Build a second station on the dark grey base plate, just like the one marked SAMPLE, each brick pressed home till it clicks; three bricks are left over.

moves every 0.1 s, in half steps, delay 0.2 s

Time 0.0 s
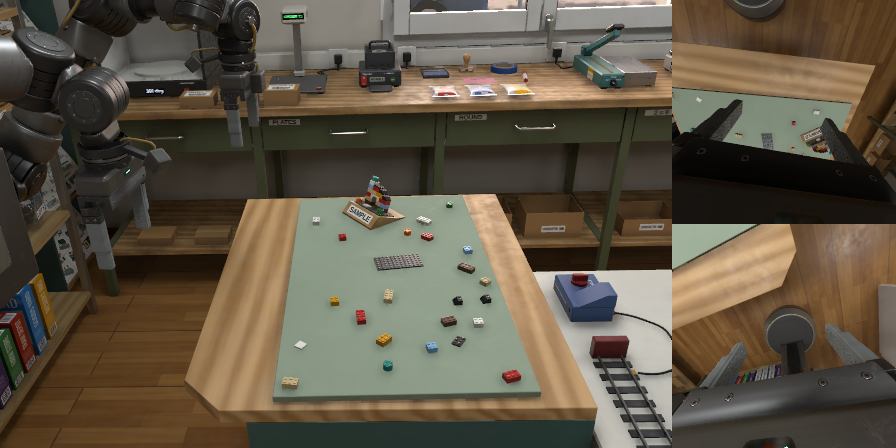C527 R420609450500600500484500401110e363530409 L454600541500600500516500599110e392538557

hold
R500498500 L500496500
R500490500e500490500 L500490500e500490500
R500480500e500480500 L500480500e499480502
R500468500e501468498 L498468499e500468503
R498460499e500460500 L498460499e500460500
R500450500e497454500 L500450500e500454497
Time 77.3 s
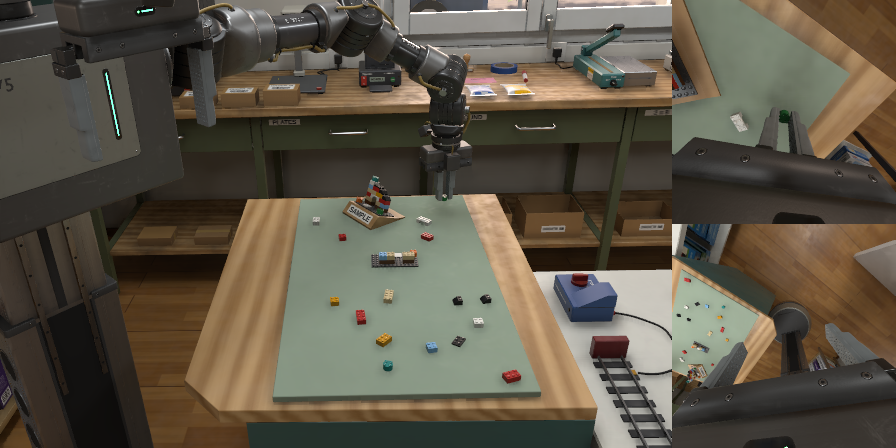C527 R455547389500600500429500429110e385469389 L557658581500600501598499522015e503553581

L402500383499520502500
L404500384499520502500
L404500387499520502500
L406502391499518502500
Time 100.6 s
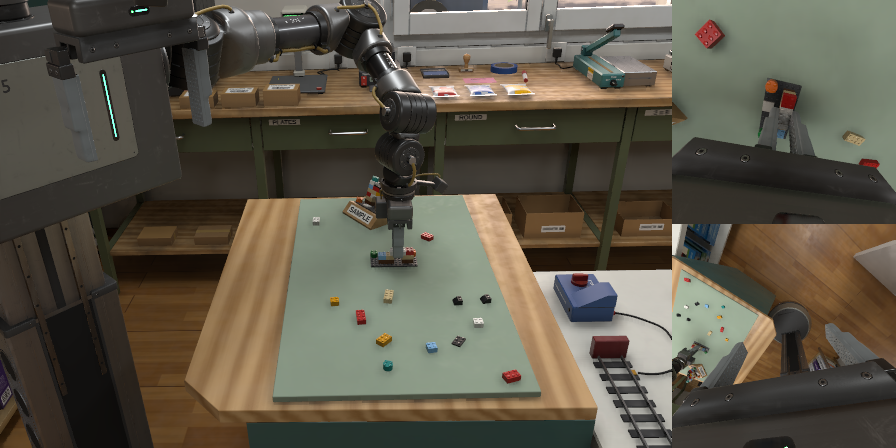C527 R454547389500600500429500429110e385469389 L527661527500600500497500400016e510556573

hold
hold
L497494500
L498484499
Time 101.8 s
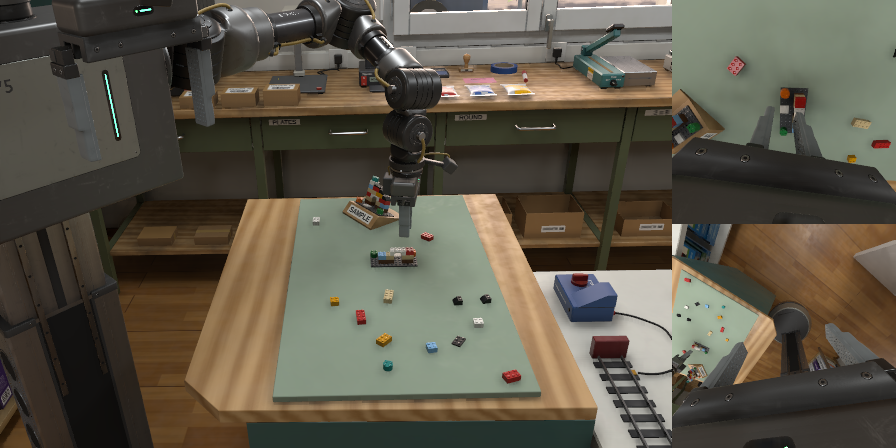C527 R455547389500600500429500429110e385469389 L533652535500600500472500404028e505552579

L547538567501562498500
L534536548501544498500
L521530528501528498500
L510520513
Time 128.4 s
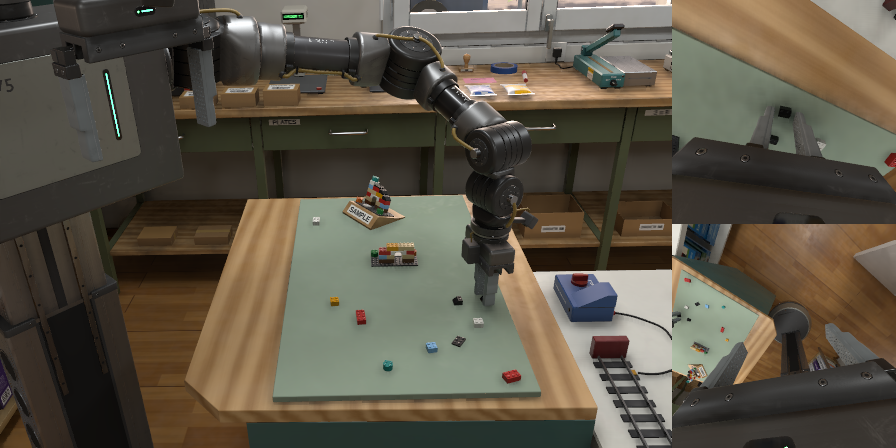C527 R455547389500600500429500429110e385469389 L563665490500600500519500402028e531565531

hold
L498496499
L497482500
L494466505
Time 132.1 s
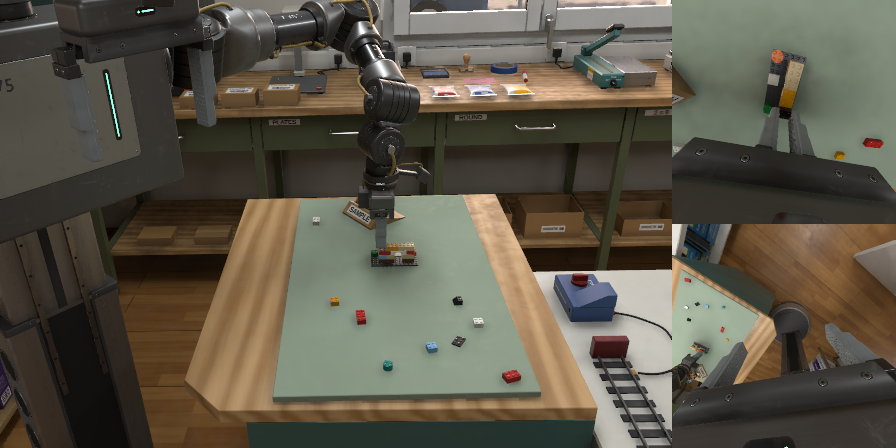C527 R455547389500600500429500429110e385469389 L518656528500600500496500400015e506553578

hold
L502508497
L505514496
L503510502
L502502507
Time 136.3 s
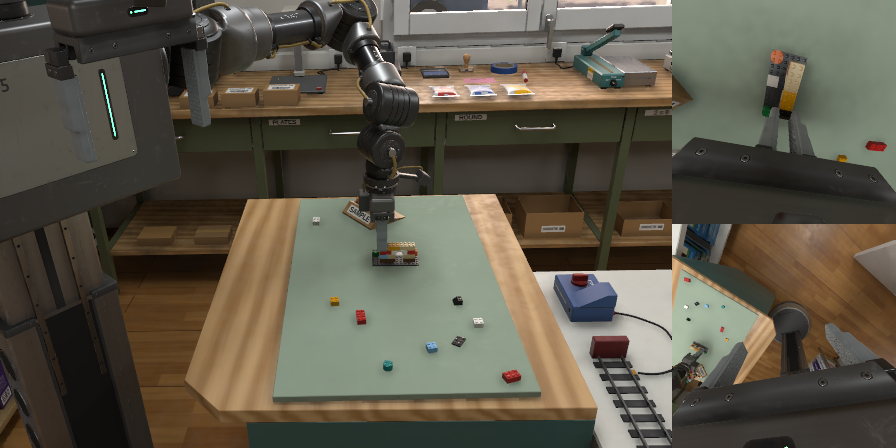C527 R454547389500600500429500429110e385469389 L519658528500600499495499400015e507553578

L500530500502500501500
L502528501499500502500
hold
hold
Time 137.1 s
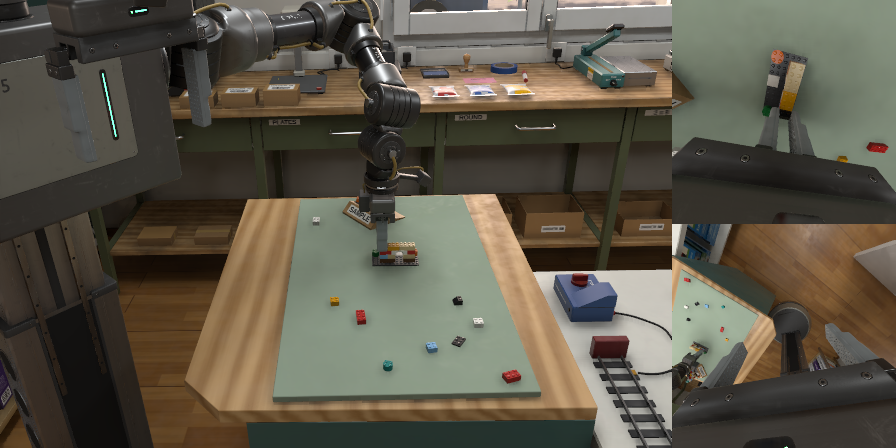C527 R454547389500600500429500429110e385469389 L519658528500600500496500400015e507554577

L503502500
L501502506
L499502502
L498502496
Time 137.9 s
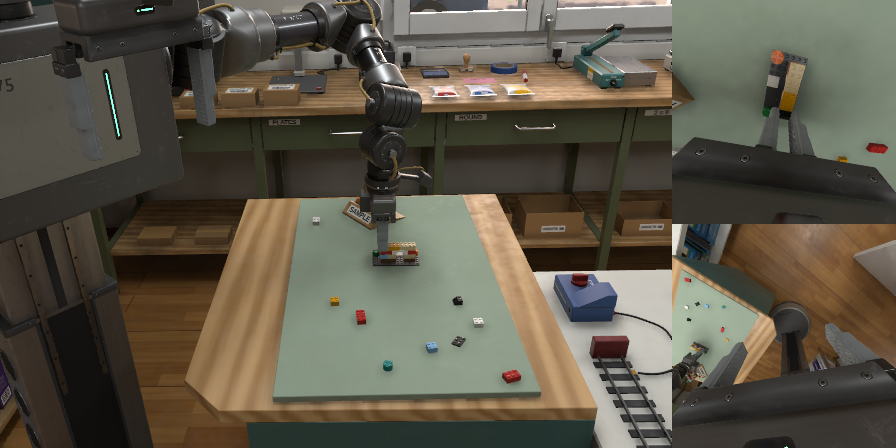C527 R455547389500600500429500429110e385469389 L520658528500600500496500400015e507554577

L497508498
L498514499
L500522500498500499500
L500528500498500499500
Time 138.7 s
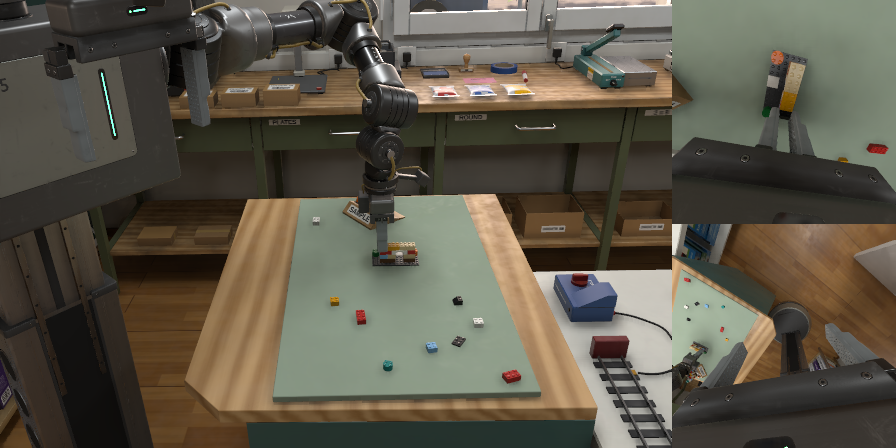C527 R454547389500600500429500429110e385469389 L519658528502600500496500400015e507553577

L500528500502500507500
L500528500503502502500
hold
L500528500499500502500
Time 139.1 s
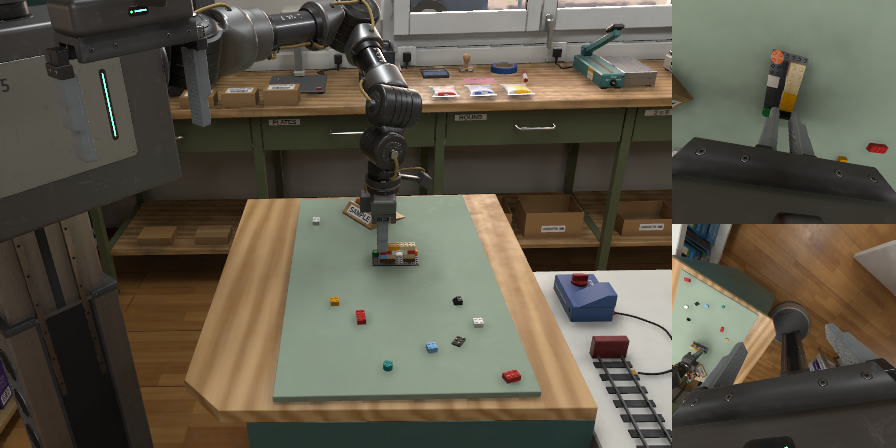C527 R454547389500600500429500429110e385469389 L519658528500600501496501400015e508554576

hold
hold
hold
hold
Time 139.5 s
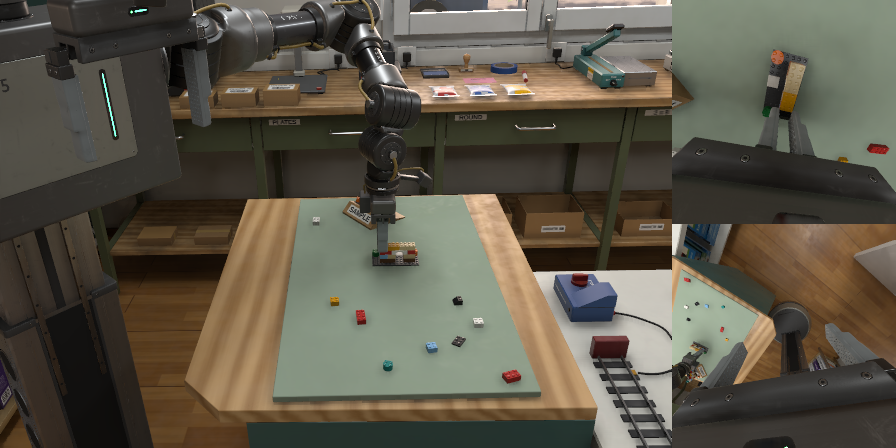C527 R454547389500600500429500429110e385469389 L519658528500600501496501400015e508554576

L500514500499500502500
L500502500497500500514
L500500500497500500507
hold
L498500499500500500500
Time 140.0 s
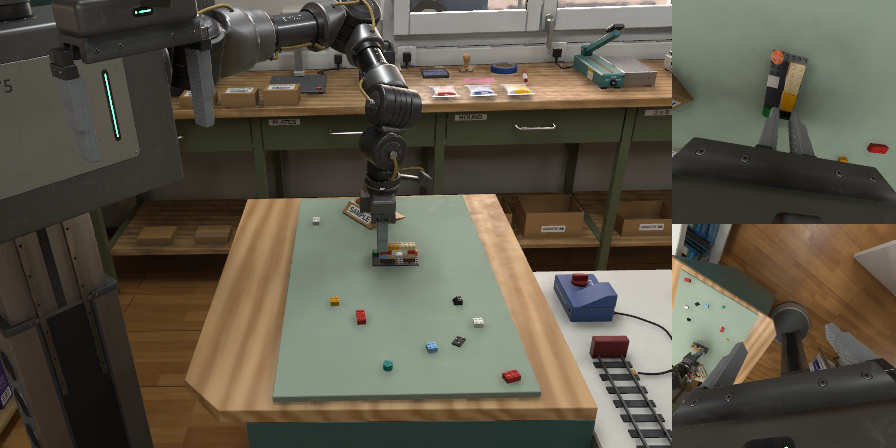C527 R455547389500600500429500429110e385469389 L519658528500600500496500400015e507554577

L497494498
L499472494
L503450490500500500506
L507448473500498500500
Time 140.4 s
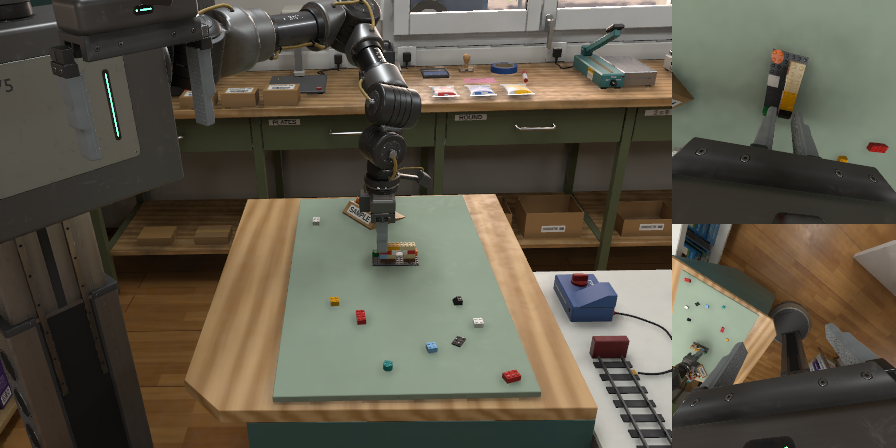C527 R455547389500600500429500429110e385469389 L519658528500600500496500400022e507554577

L511462451500496500500
L518480419500494500500
L524492393500492500500
L529500370502490501500e585526389
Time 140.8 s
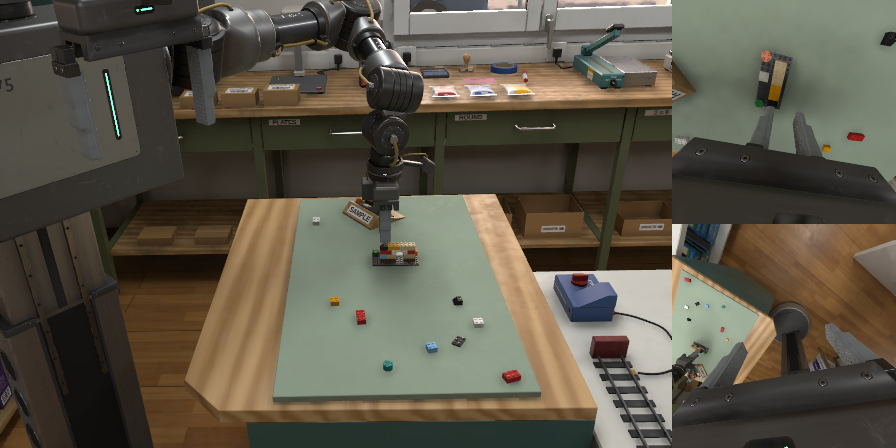C527 R455547389500600500429500429110e385469389 L521649522500600500498500400028e508553576

L529504360502490501500
L531508357501490498500
L529518357500490500500e561514356
L530530355500490500500
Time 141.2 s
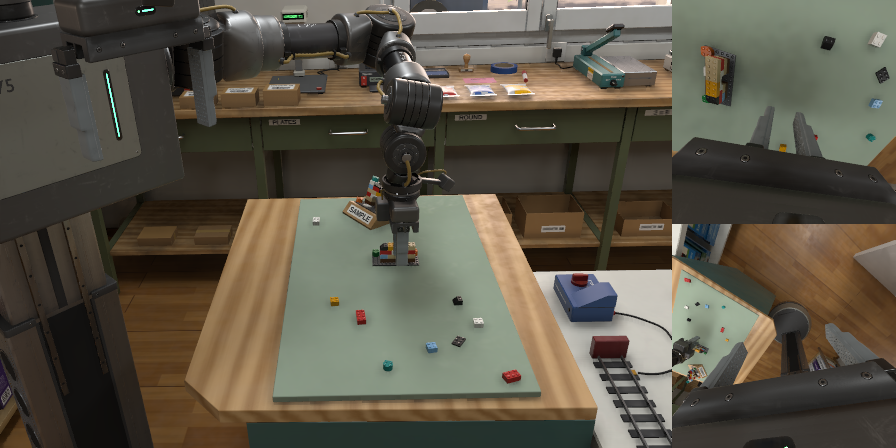C527 R455547389500600500429500429110e385469389 L526649497500600500504500400028e523558556

L531538361500490500500
L525544379498492499500
L520540403498494499500
L514534433498496499500
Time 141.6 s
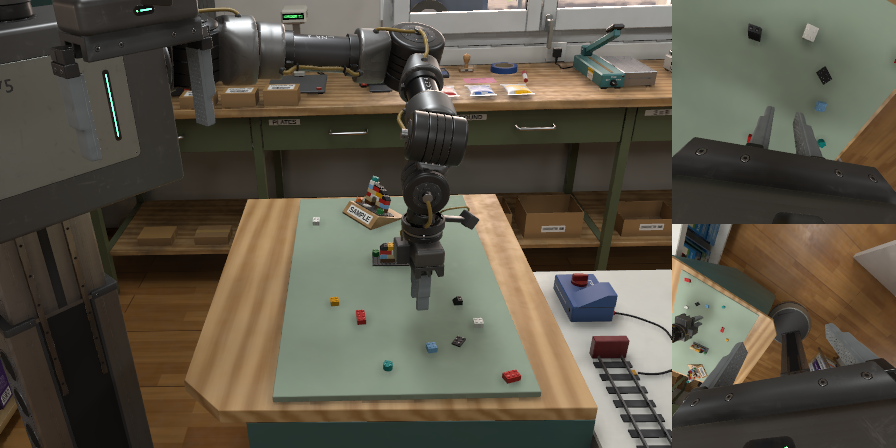C527 R455547389500600500429500429110e385469389 L532655469499600501511501401028e532562527

L510524460
L504516481500498497500
L500508493
hold
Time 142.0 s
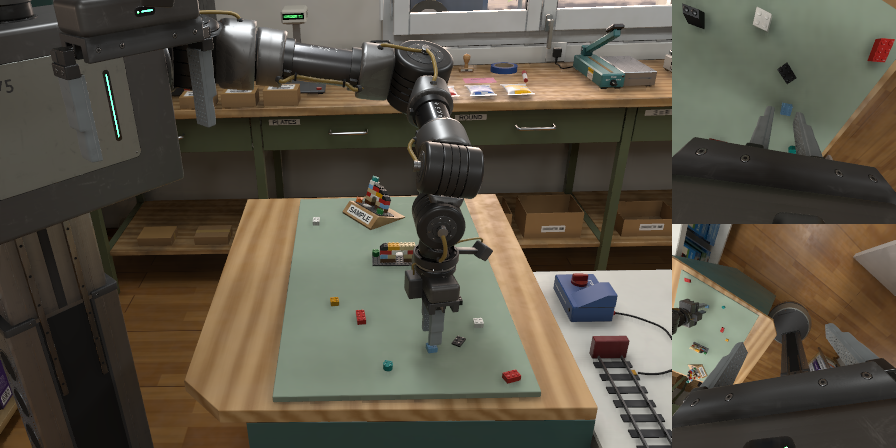C527 R455547389500600500429500429110e385469389 L534661457500600500513500401028e533567512

hold
hold
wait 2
L500508500
L500516500499498502500
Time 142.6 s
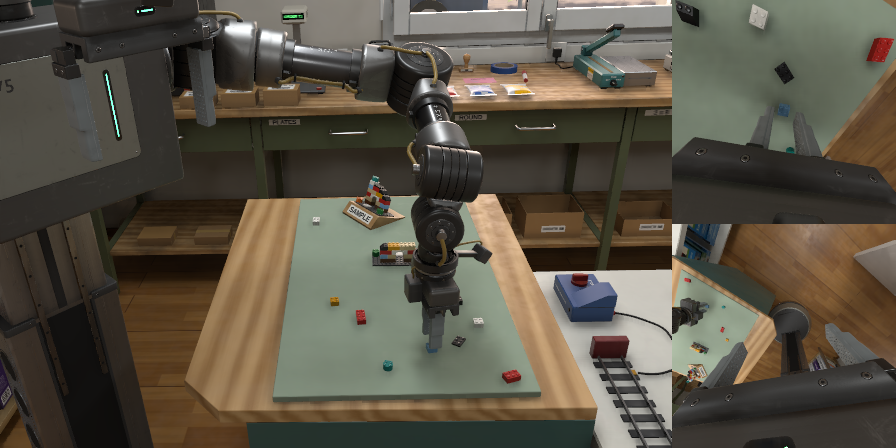C527 R455547389500600500429500429110e385469389 L534661456500600500514500401028e533567511

L499522502
L500518500
L500512500
L500506500500500500479
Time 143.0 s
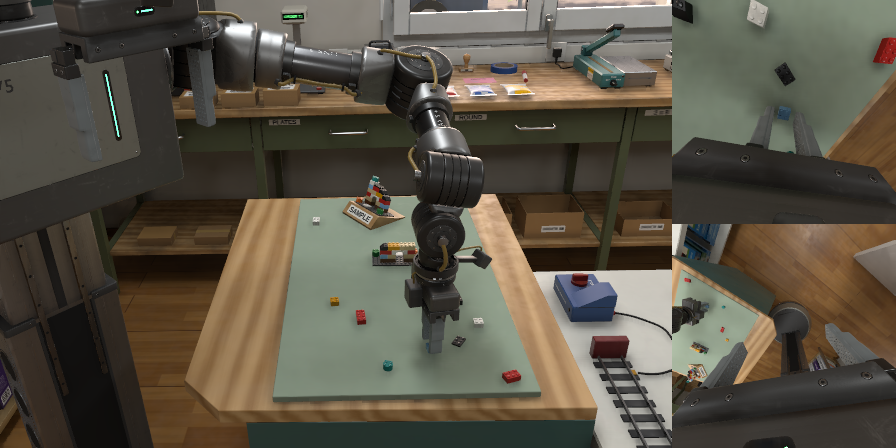C527 R455547389500600500429500429110e385469389 L534664456500600500515500401028e533569511

hold
hold
hold
hold
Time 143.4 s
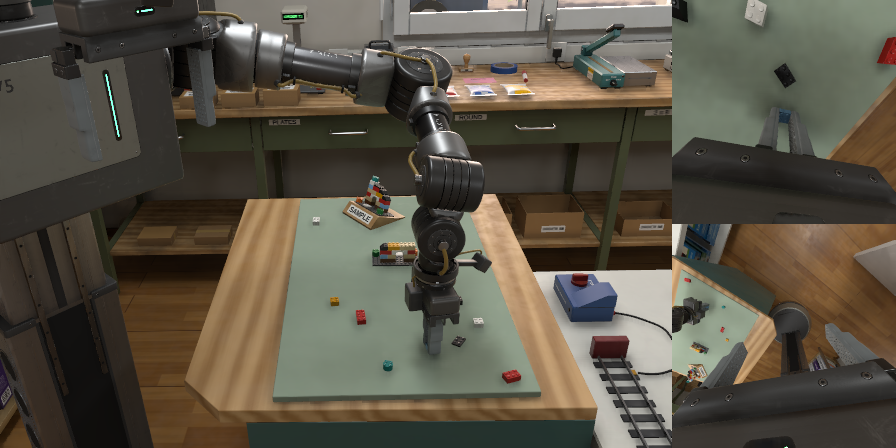C527 R455547389500600500429500429110e385469389 L534666456500600500515500401015e533570511

L500486503
L498470509
L498450526500502500500
L499442549500504500500e503458550
L499442579500506500500
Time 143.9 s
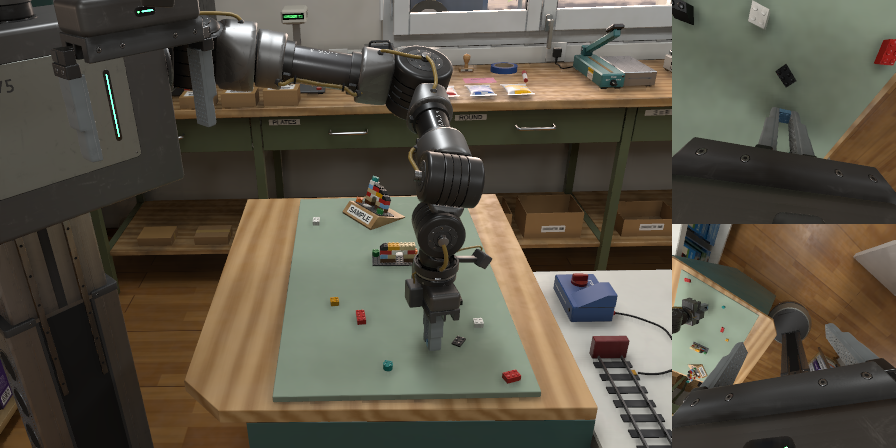C527 R455547389500600500429500429110e385469389 L534663457500600500515500401015e533569512

L497452605500508500500
L497468629502510501500
L497482639502510501500
L498492645502510501500
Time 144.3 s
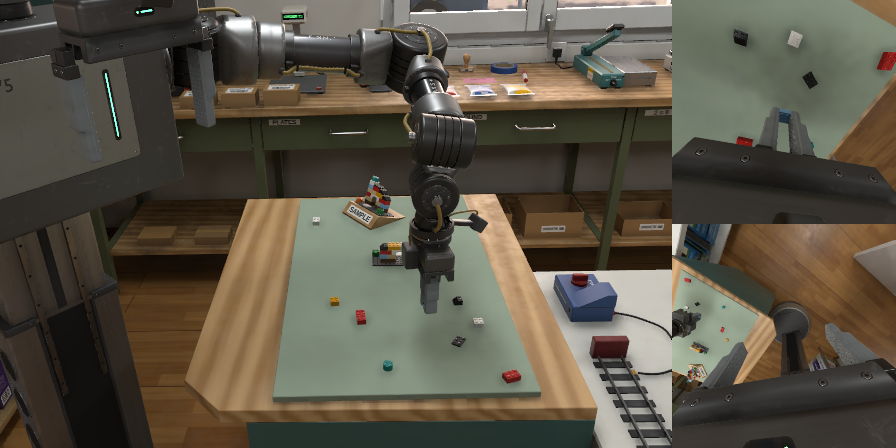C527 R455547389500600500429500429110e385469389 L534652471500600500511500401015e533561527

L498496648500512500500
L499500643500512500500
L497500635500510500500
L498500618500508500500
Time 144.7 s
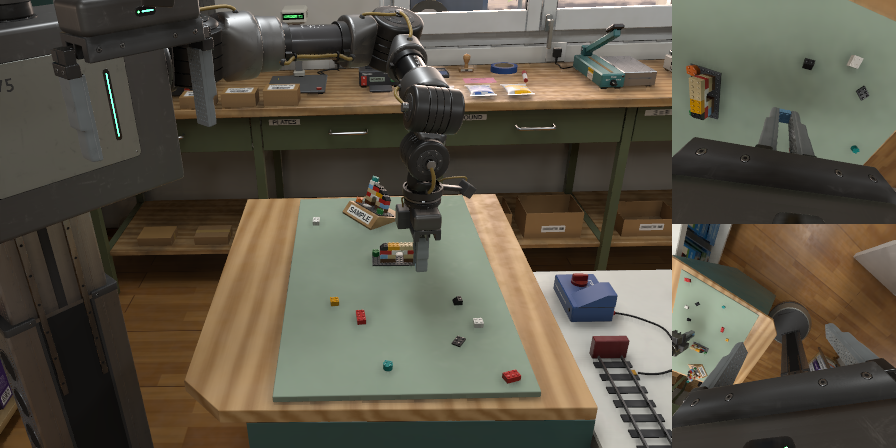C527 R455547389500600500429500429110e385469389 L534650499500600500504500400015e524558553

L498500598500508500500
L499506566
L501512543
L500518520
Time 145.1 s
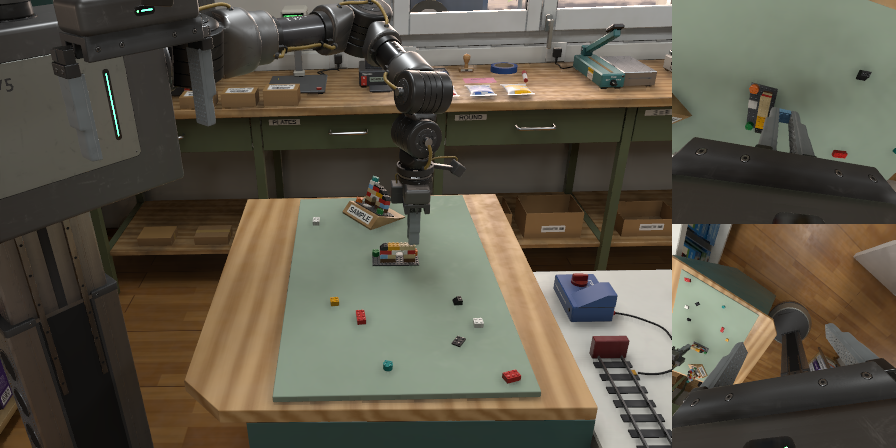C527 R455547389500600500429500429110e385469389 L534650524500600500497500400015e510554574

L501520506
L500514500501502498500
L500508500
L498502499500500500500
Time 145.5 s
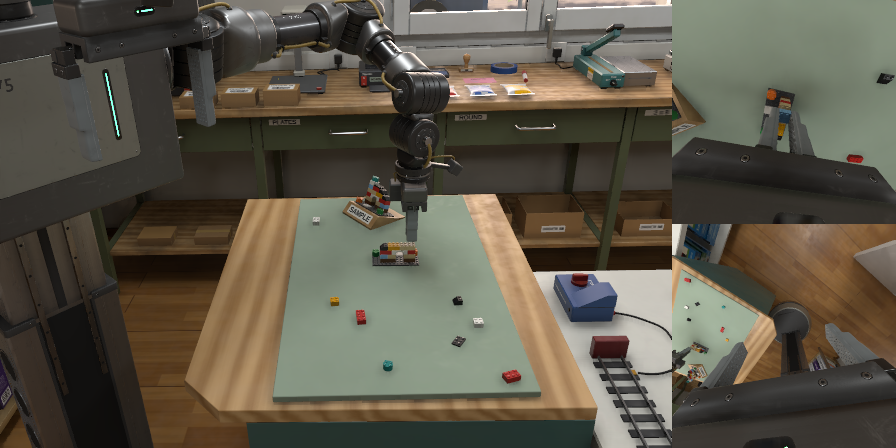C527 R455547389500600500429500429110e385469389 L534653528500600500496500400015e509554575

hold
hold
L500500500
hold
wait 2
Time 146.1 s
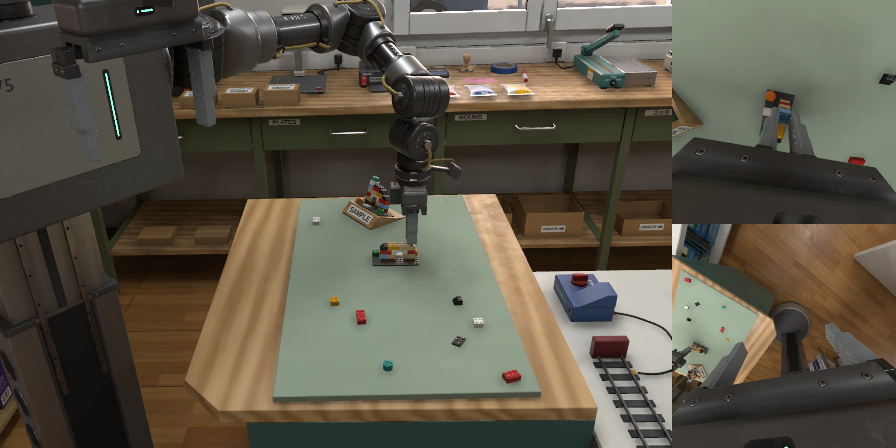C527 R455547389500600500429500429110e385469389 L534654528500600500496500400015e510554574

L501506498
L501512498
L498510499
L494504501
L499504502
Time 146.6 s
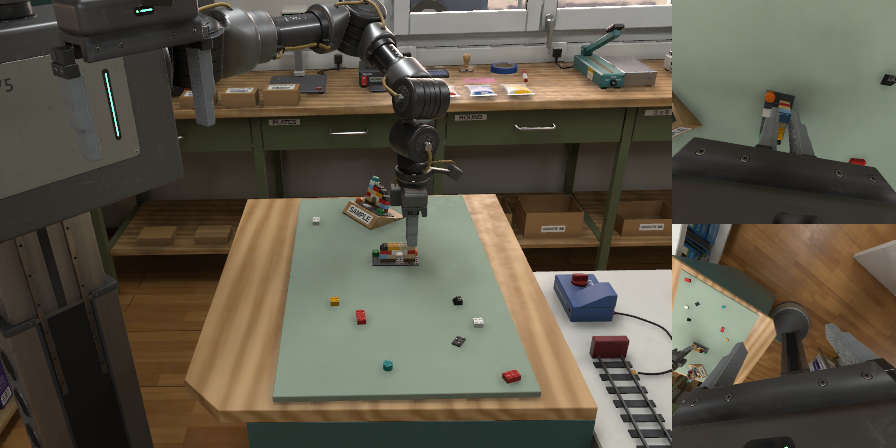C527 R455547389500600500429500429110e385469389 L534655528500600500496500400015e510555574

L505504504
L500504503
L495504504
L499504504
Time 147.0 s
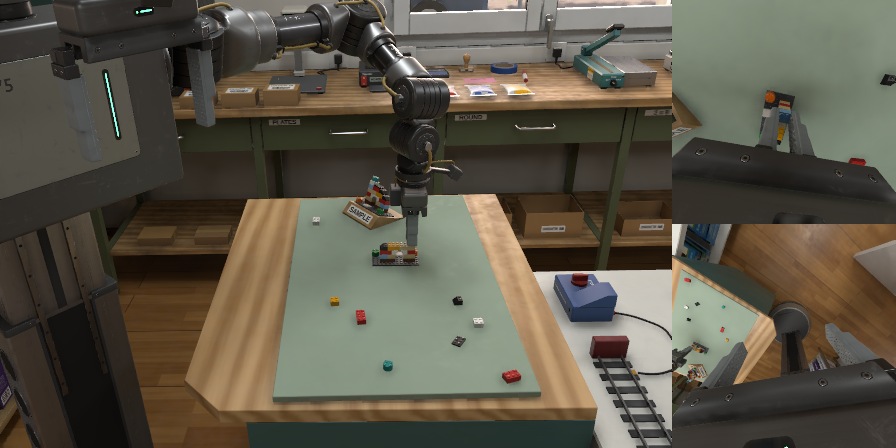C527 R455547389500600500429500429110e385469389 L534655528500600500496500400015e510554574

L505504504
L503510502
L502516501
L500522500
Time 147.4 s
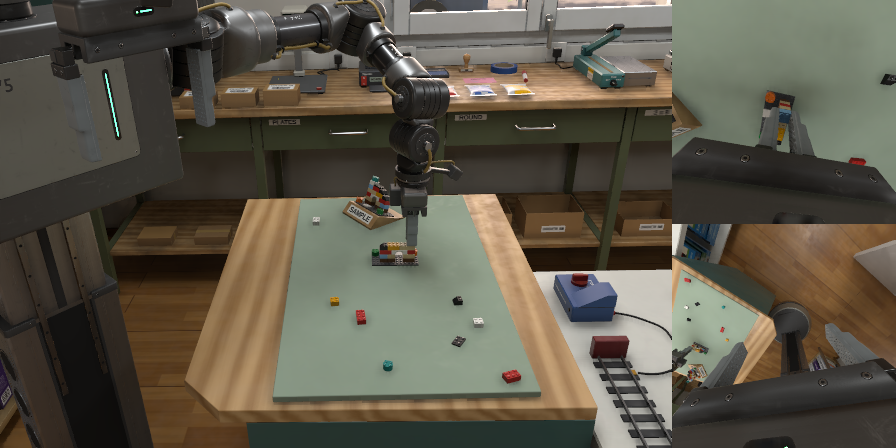C527 R455547389500600500429500429110e385469389 L534655528500600500496500400015e510554574

L502526501
L502526501500502503500
L502526501499502504500
hold
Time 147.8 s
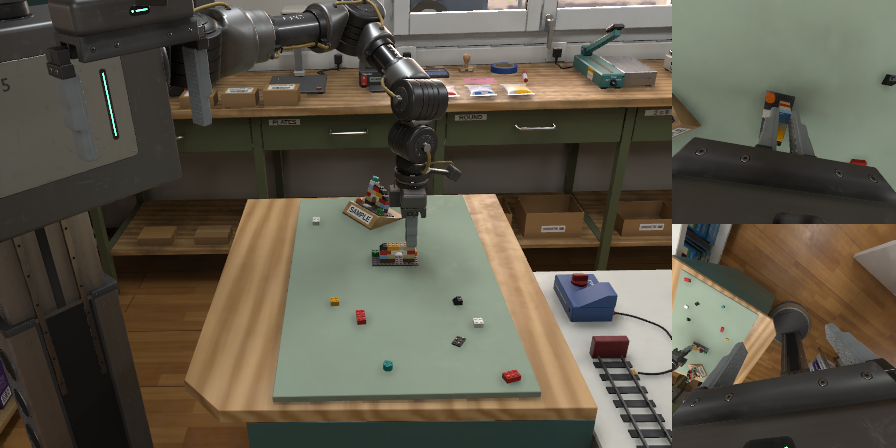C527 R454547389500600500429500429110e385469389 L534656528501600500496500400015e510555574

L502524501499500504500
hold
hold
L502512501500500500500
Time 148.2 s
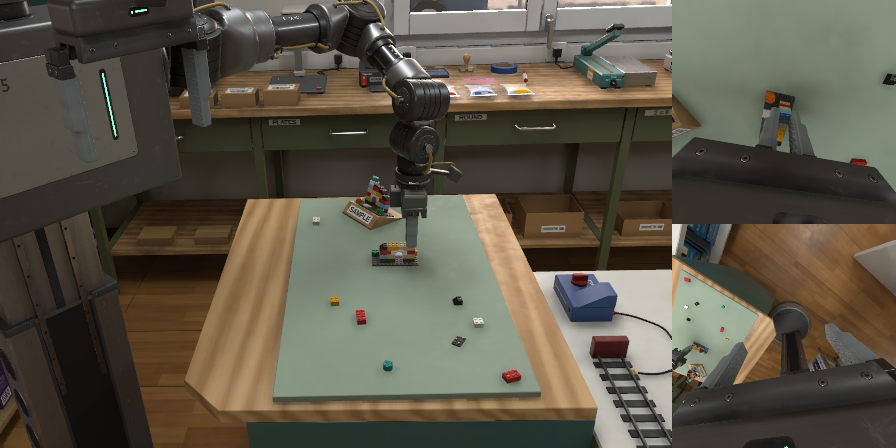C527 R454547389500600500429500429110e385469389 L534656528499600500496500400015e511555573

L499502502501500498514
L500500500501500498507
hold
hold
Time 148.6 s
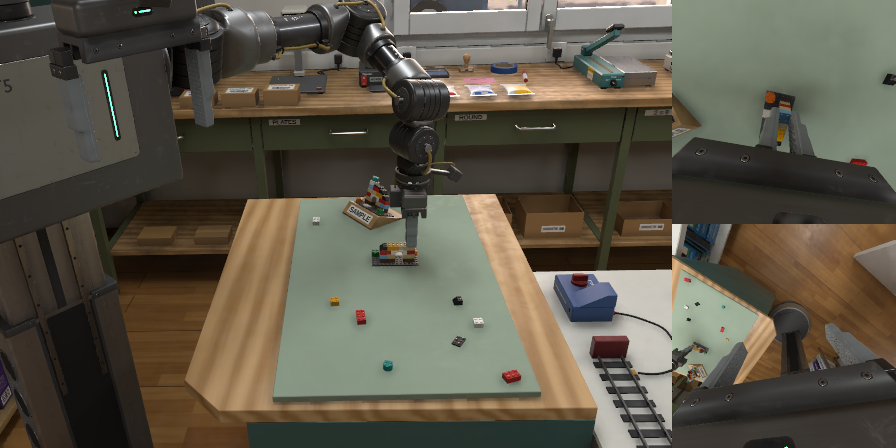C527 R455547389500600500429500429110e385469389 L534656528500600500496500400017e510555574

hold
hold
L500496500
L502484501
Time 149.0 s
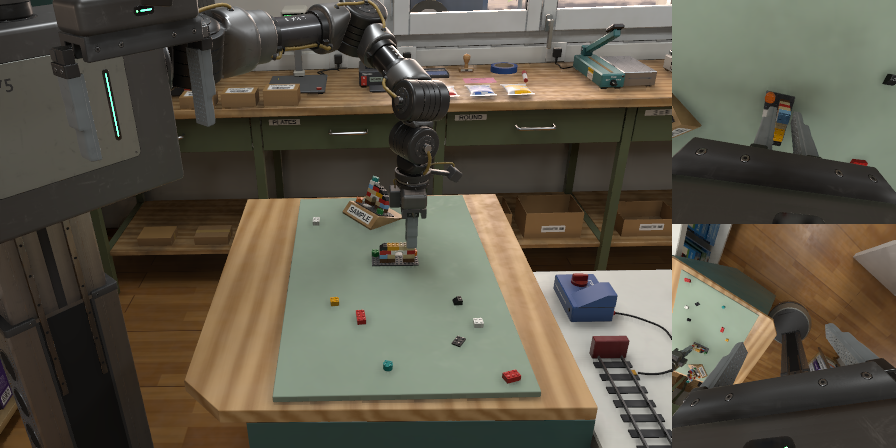C527 R455547389500600500429500429110e385469389 L534656528500600501496501400022e510555573

L501470498500500500506
L503466490
L505472474500498500500
L515484449500494500500
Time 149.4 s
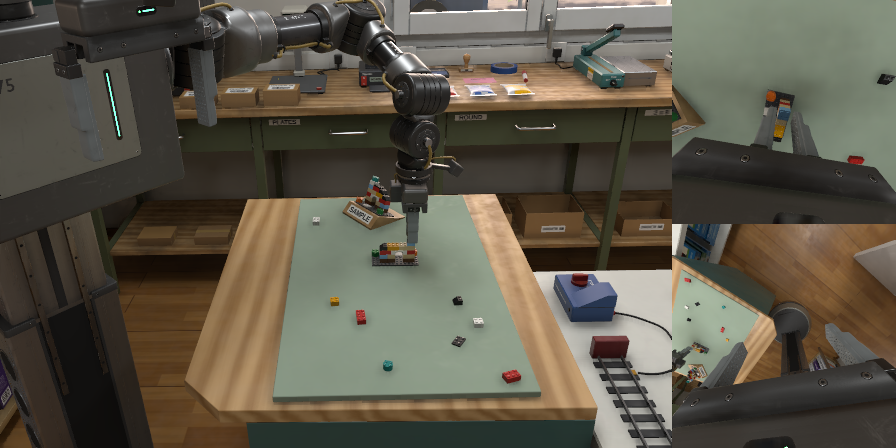C527 R455547389500600500429500429110e385469389 L534651527500600500496500400022e509554575

L524496423500492500500
L537502396500490500500e565510419
L543502375500488500500e571512393
L547498363500486500500
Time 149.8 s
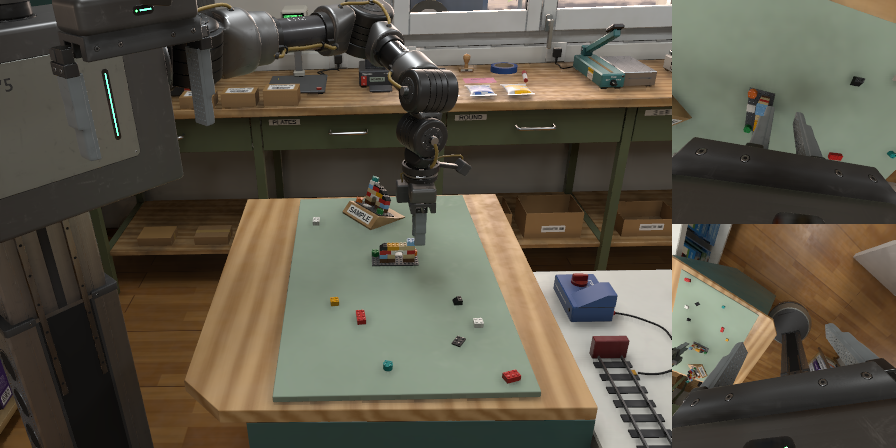C527 R455547389500600500429500429110e385469389 L537649517500600500500500400028e514555569

L542500359500486500500
L543506358500486500500
L545514359500486500500
L545524359500486500500
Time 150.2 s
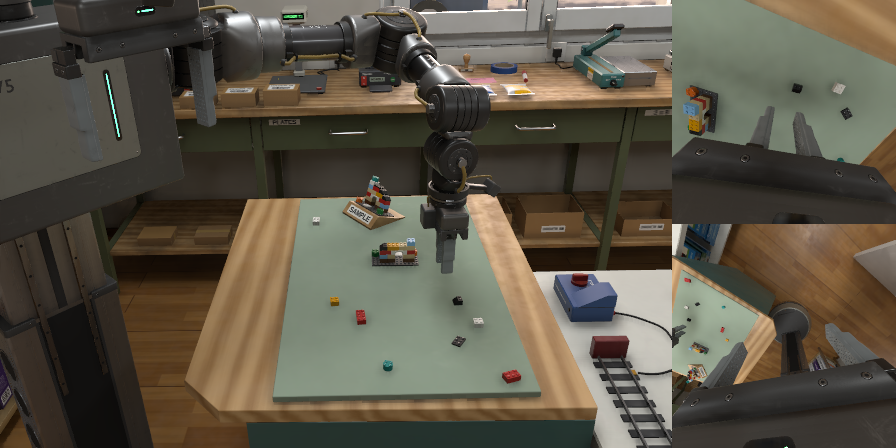C527 R455547389500600500429500429110e385469389 L546649490500600500509500400028e527558546

L547528358498484499500
L546532360500484497500e508522347
L544532366500486497500e496520343
L537530383501490498500
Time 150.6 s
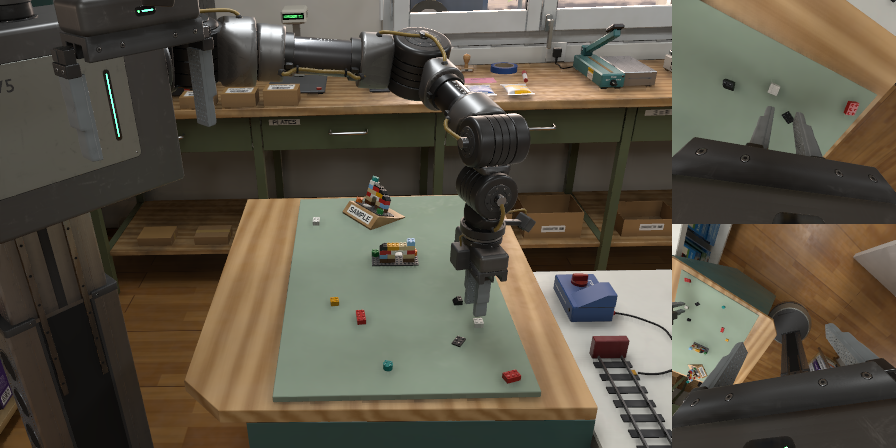C527 R455547389500600500429500429110e385469389 L556655459499600500521500402028e534563511

L530526405500490500500
L522520437
L517514460500496497500
L507508483500498497500
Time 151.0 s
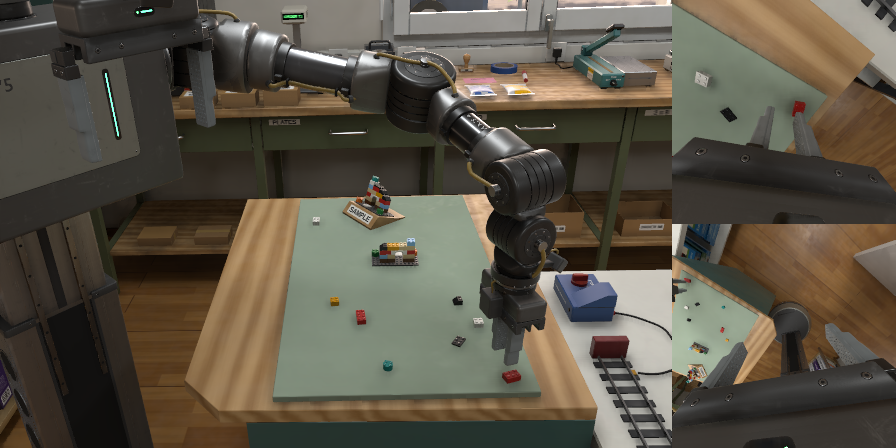C527 R455547389500600500429500429110e385469389 L561660441499600500527501404028e531566489

L504504495
hold
hold
hold
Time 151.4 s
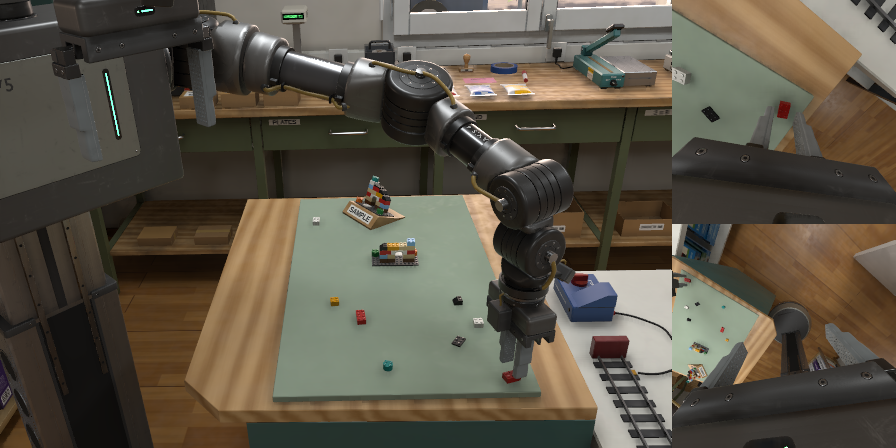C527 R455547389500600500429500429110e385469389 L563661437500600500528500404028e528568481

hold
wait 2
L499508502
L497516500500498500500
L498522499
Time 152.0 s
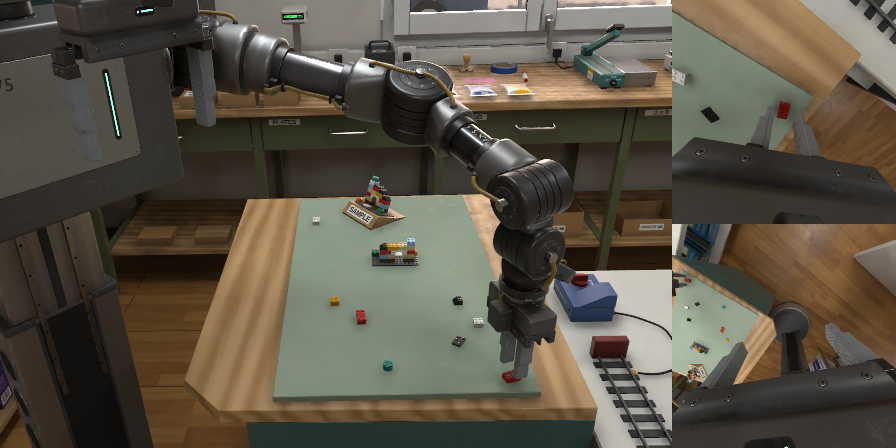C527 R455547389500600500429500429110e385469389 L563661437500600500528500404028e528568481

L500518497
L500512500
L499508502500500500479
hold
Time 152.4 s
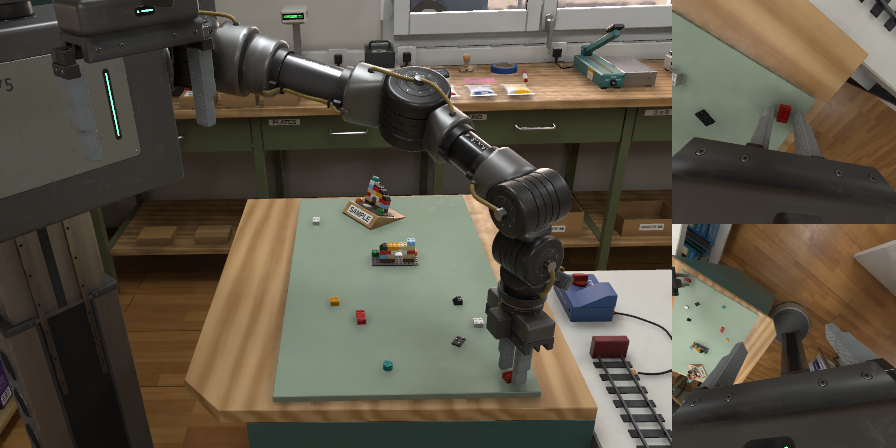C527 R455547389500600500429500429110e385469389 L562665437500600500529500404028e528571480

hold
hold
hold
hold
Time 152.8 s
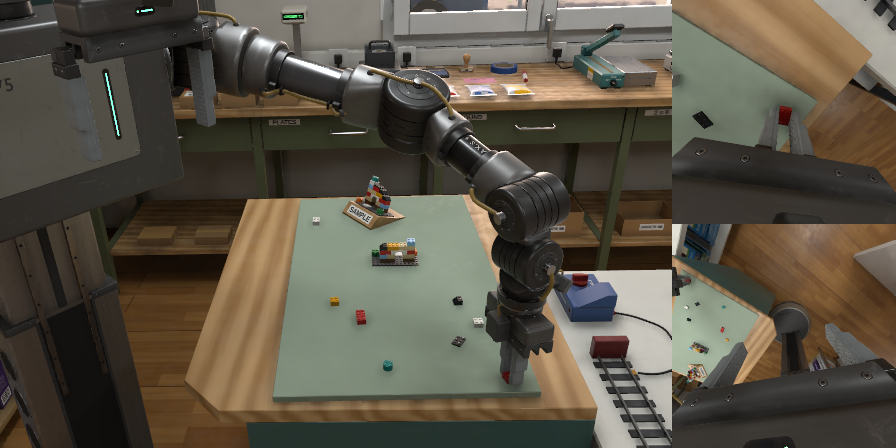C527 R455547389500600500429500429110e385469389 L562666437500600500529500404015e527571480

L500496500
L500486503
L497470508
L489452524500502500500
L482438544500506500500e527450582
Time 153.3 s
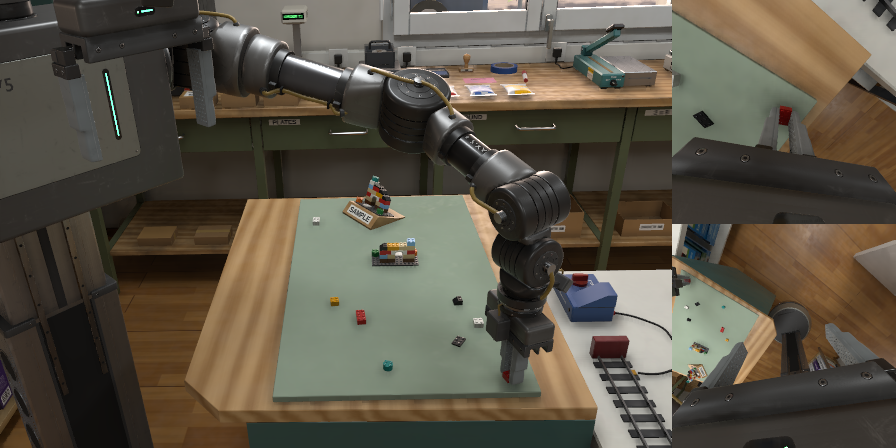C527 R455547389500600500429500429110e385469389 L562665437500600500529500404015e528571480

L473434574500508500500e530440607
L464438595500510500500e524436622
L454450616500512503500e512444636
L448462628500514503500
